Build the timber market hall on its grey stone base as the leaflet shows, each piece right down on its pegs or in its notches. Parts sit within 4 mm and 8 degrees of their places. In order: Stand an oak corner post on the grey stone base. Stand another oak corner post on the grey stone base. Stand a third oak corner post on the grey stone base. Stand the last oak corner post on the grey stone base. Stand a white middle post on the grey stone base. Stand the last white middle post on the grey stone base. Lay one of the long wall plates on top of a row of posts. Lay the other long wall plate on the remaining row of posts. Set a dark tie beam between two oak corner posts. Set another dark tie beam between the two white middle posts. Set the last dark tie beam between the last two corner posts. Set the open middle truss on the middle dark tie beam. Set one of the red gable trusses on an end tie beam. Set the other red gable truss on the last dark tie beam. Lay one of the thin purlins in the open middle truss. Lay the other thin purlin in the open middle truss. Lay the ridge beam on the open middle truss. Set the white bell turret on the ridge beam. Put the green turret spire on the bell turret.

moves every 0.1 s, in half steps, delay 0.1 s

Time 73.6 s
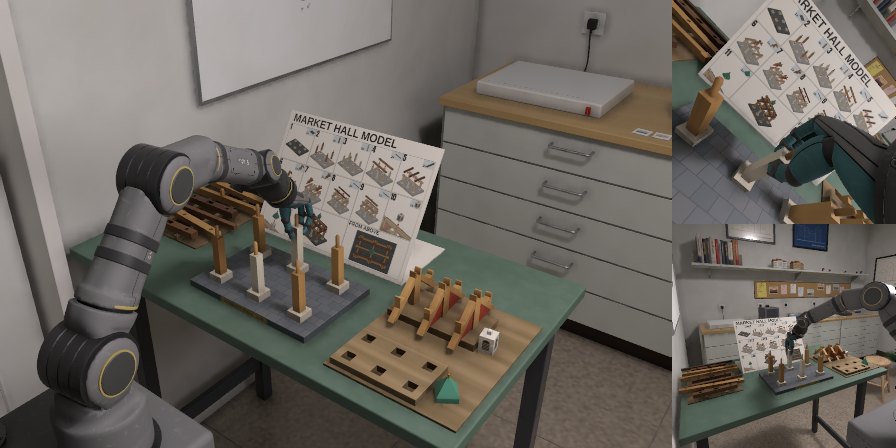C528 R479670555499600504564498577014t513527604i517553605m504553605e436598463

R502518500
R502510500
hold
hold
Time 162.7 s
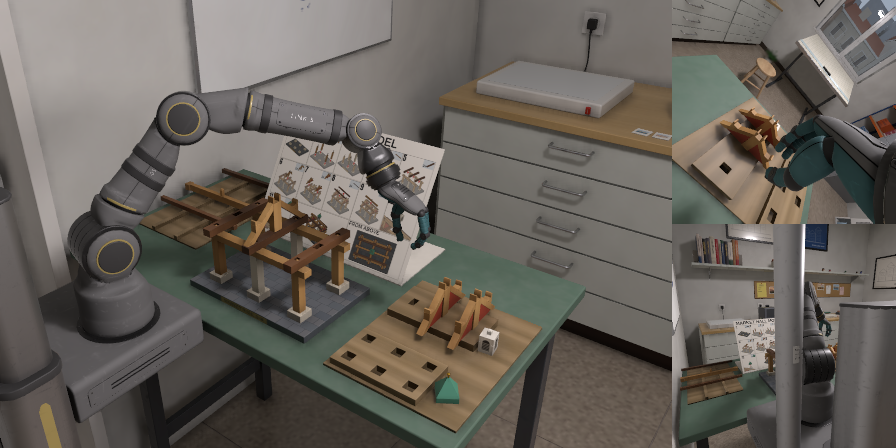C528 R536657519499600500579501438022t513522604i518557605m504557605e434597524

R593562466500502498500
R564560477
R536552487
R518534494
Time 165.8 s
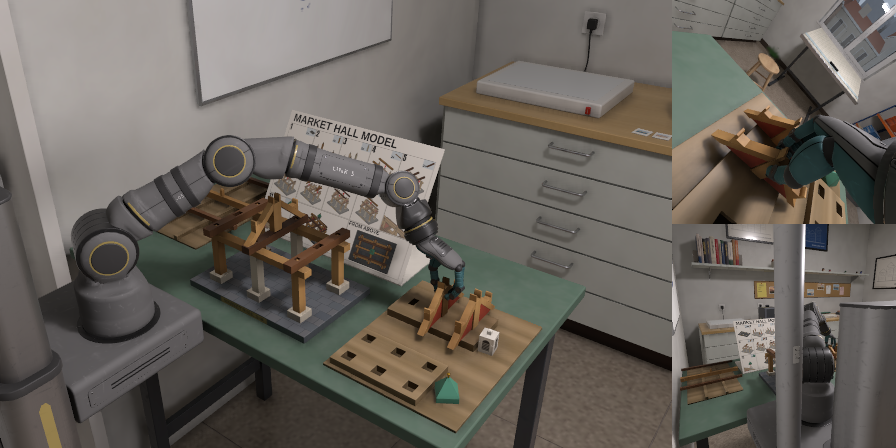C528 R551681514500600501578501438012t513524604i518549605m504550605e452617523

R500452500t501513496i499494498m500495498
R498434500t500511497i500493498
R498406501
R491386502
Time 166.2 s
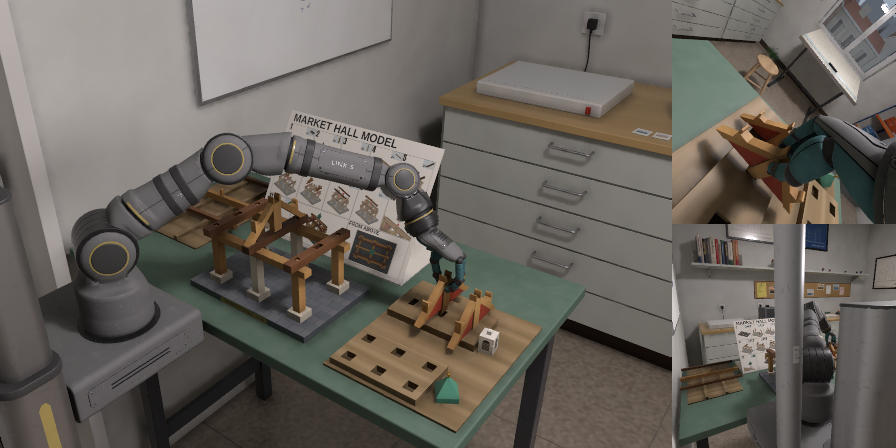C528 R551677514500600501578501438009t513528604i517550605m503549606e452615523

R475370510
R454368519
R430376532
R409392541
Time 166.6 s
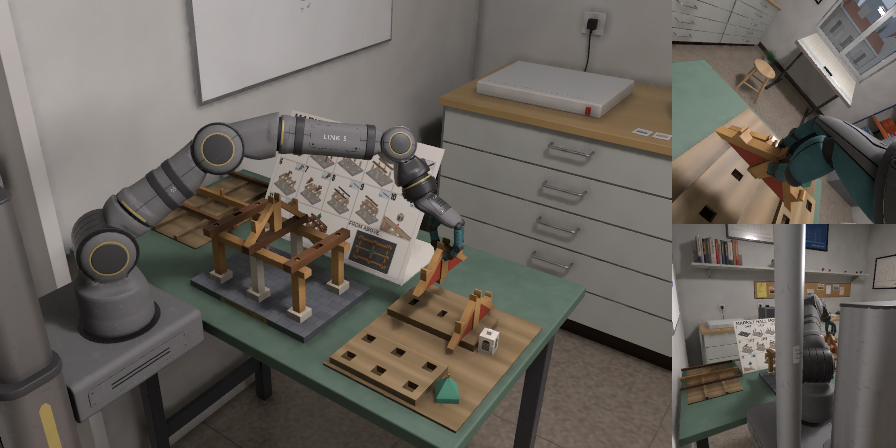C528 R548657515500600501578501438009t513527604i518549605m503549606e448609521

R393408547
R381424552
R374438557
R372448558
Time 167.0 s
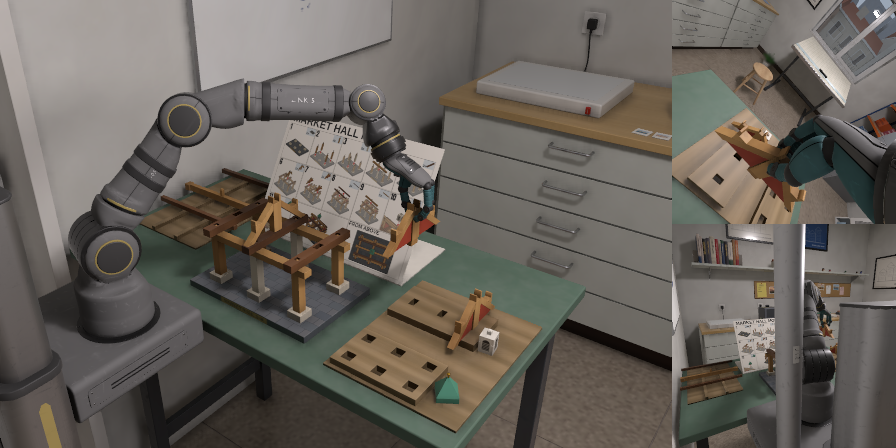C528 R533641522500600501578500438009t513527604i518549605m503549606e433596523

R369456560
R367458559
R367460561
R367462561
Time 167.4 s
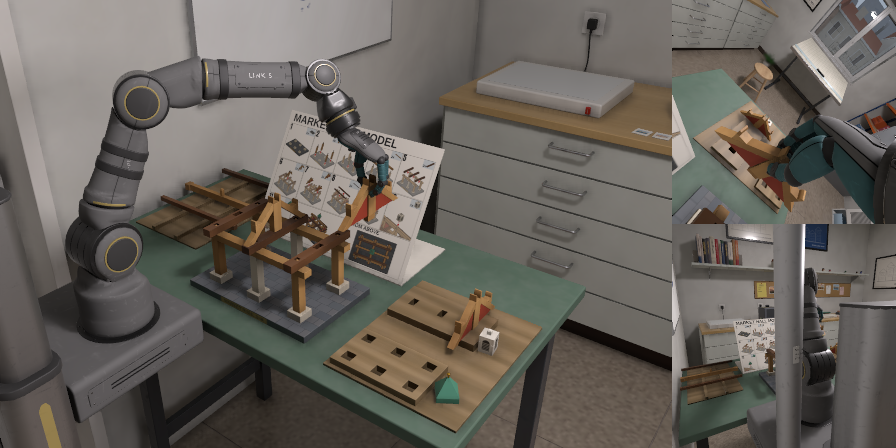C528 R513633531501600501578500438009t513527604i518549605m503549606e416586519

R367462561
R367462561
R367460561
R367460561i499494498m500494497
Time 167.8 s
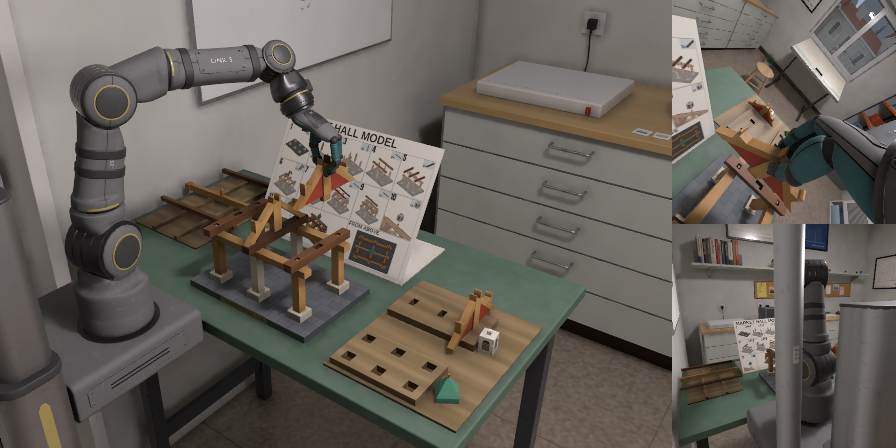C528 R492627540500600501578500438009t513527604i518549605m503549606e405582509

R364466562498502501500
R364476562
R366492563
R373514561
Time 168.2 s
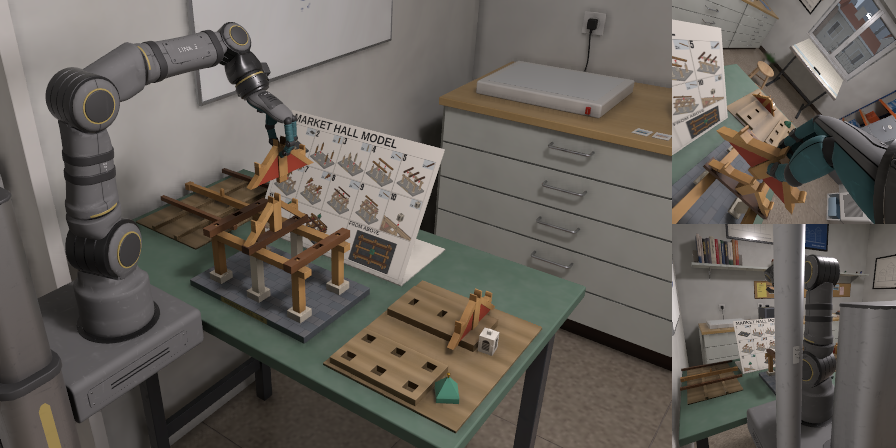C528 R471622550500600501578500437009t513527604i517549605m503548605e400582503

R390542552
R411570541
R442590526
R467598516
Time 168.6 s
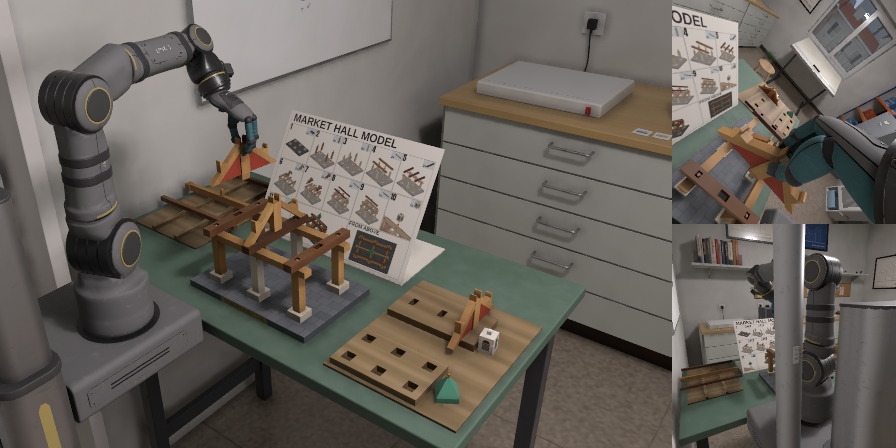C528 R453626558500600500578500437009t513527604i517549605m503548605e399582501

R486584507
R495564503
R500538500
R502522500t499511496i500494498
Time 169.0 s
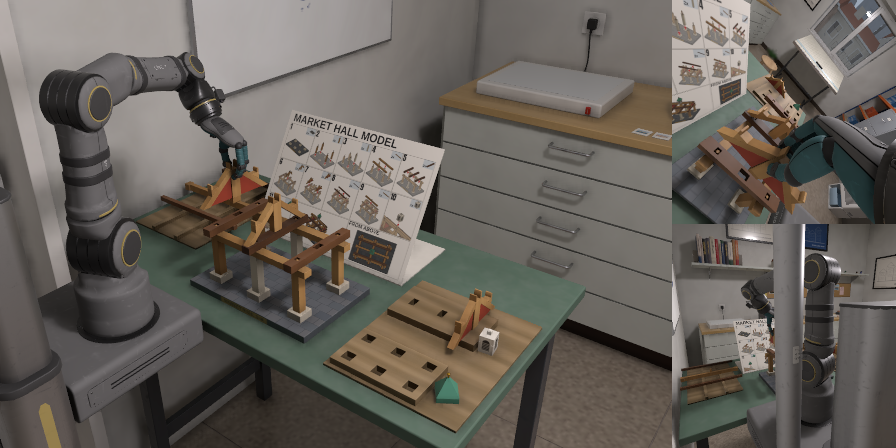C528 R448640560500600500578500437009t513527604i517549605m503548605e399582502

R502510500
hold
hold
hold
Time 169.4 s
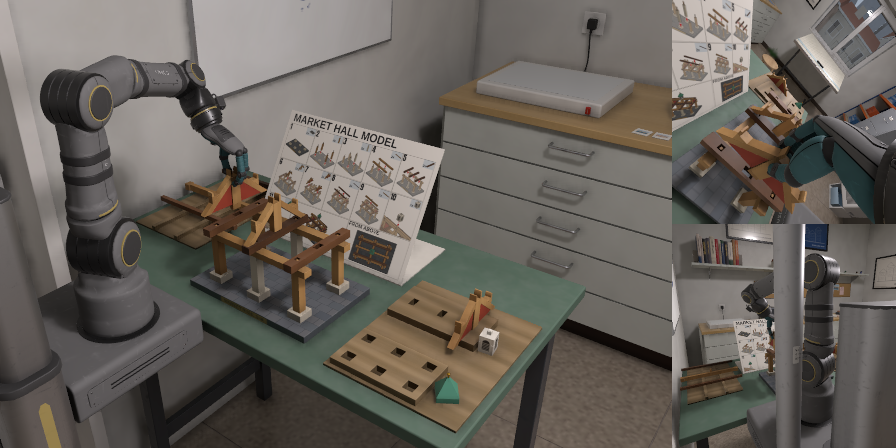C528 R448643560500600500578500437009t513527604i517549605m503548605e399582503

R502502500502496500500
R504506501502492500500
R506508501500488500500
R506510501500488500500
R504512501
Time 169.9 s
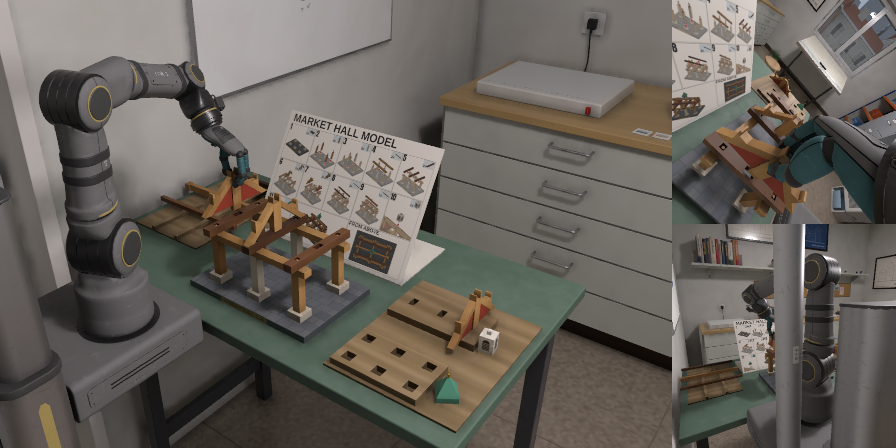C528 R448643561500600501579501439009t513527604i517549605m503548605e398582502

R502514500
R502514500
R502514500
R502516500
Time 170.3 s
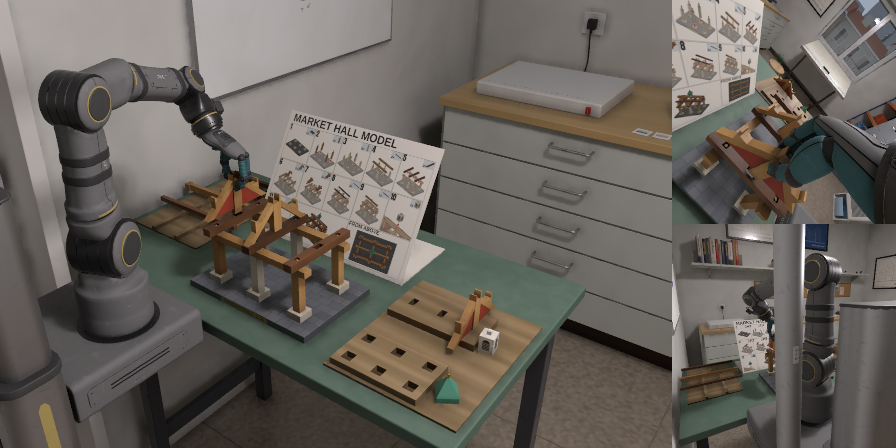C528 R449646561500600501582501442009t513527604i517549605m503548605e398582502

R502520500
R502518500
R502516500
hold
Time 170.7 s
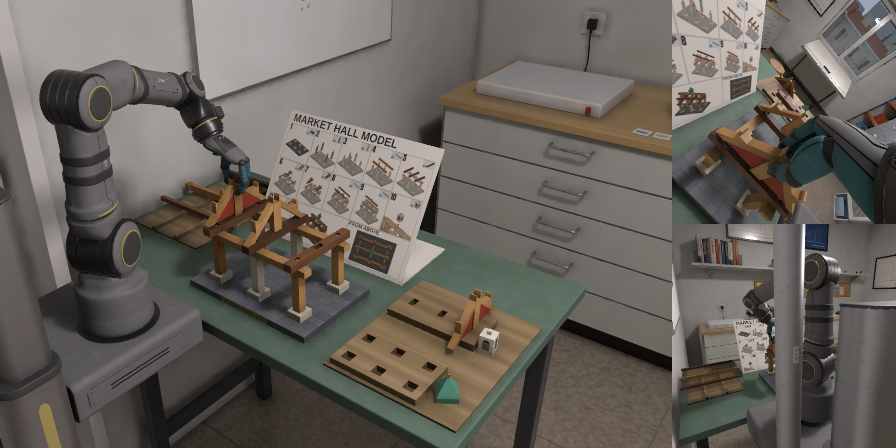C528 R449648561500600501582500442009t513527604i517549605m503548605e399582503

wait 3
Rt499506499i500497499m501497499
Rt500501500i500500501m500499500
Rt500499500i500501500m500501500
Rt500499500i500502500m500502500
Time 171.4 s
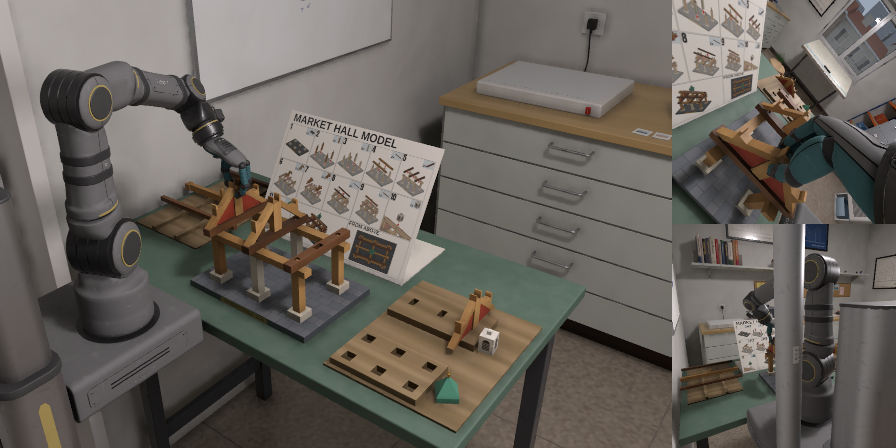C528 R449649561500600501582501442010t513526604i517549605m503549605e399582503

Rt500498499i500502499m500503499
Rt500497500i500503500m500503500
Rt500496500i500505500m500506500
hold
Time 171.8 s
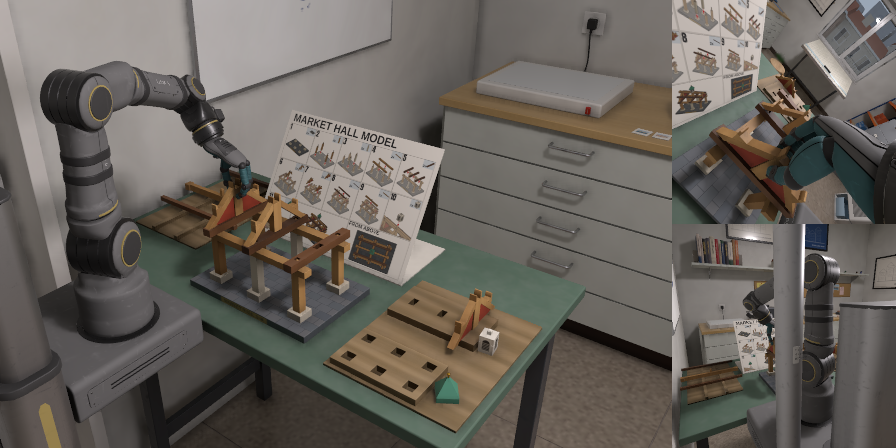C528 R449650561500600501582501442016t513523604i517553605m503552605e399582503

Rt500499500i500503500m500504500
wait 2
R502498500
R502492500
R502482500
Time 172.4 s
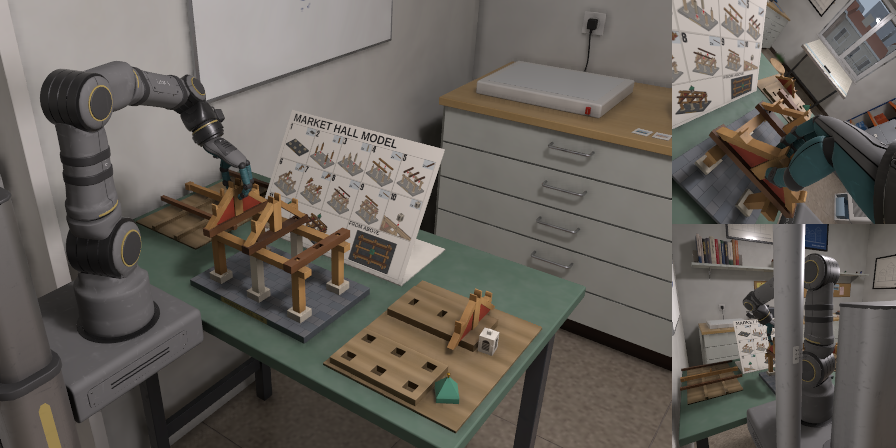C528 R449650561500600501582501442023t513522604i517556605m503557605e399582503

R502466499
R502446499
R513432497
R533428494
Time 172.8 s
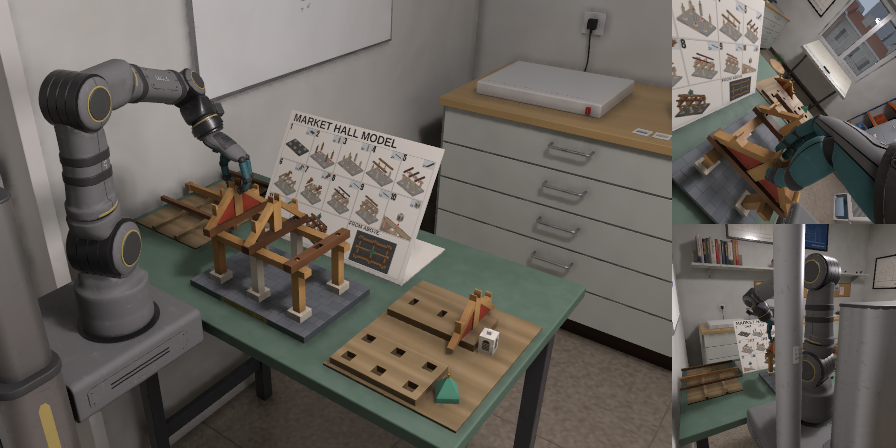C528 R449645561500600501582501442023t513522604i517556605m503557605e398582502

R561440487
R592460480500502500500
R618482474
R633496472
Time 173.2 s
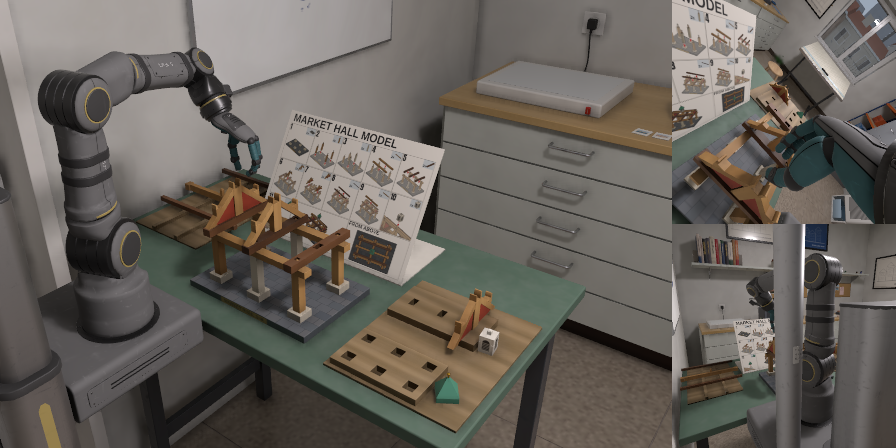C528 R456635559500600501582501442023t513522604i517556605m503557605e399582502

R640504470500502498500
R642508470500504498500
R644510469
R644510469
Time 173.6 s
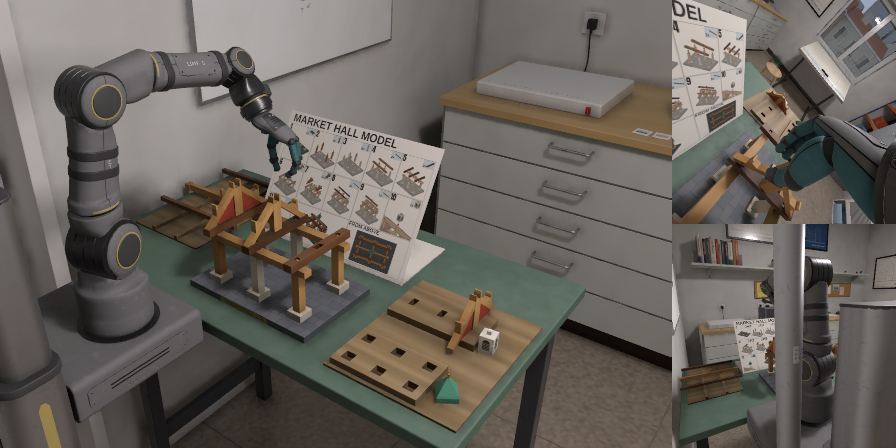C528 R477635555499600501581501441023t513522604i517556605m503557605e403582509

R644512469499502498500
R644512469499502498500
R637512471500502498500
R625510472500502498500
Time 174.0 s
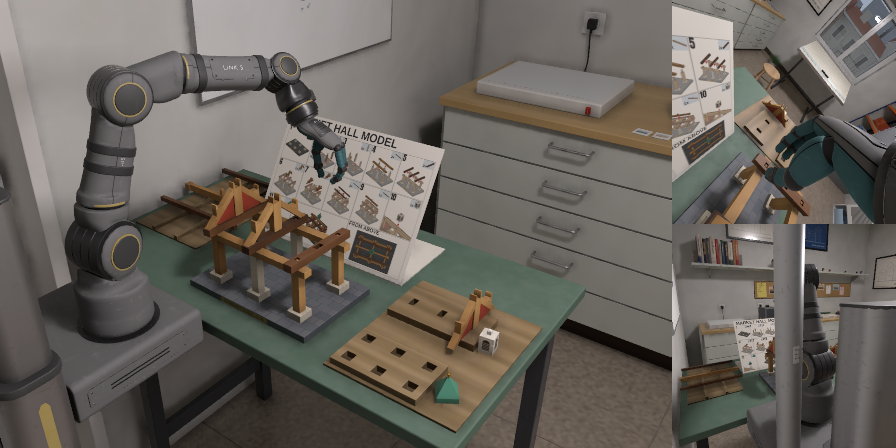C528 R496636551499600500580501440023t513522604i517556605m503557605e412585519

R603508477
R579506483
R552504489
R530502495
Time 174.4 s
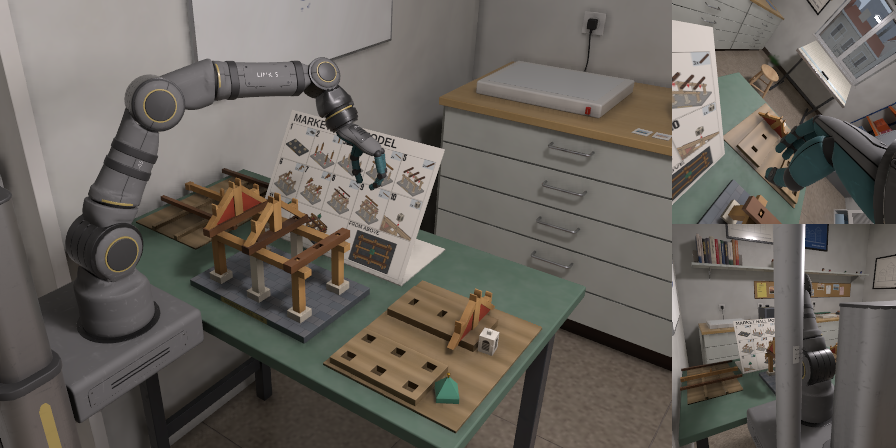C528 R516638546499600500579501439023t513522604i517556605m503557605e423591526

hold
hold
hold
R500500500
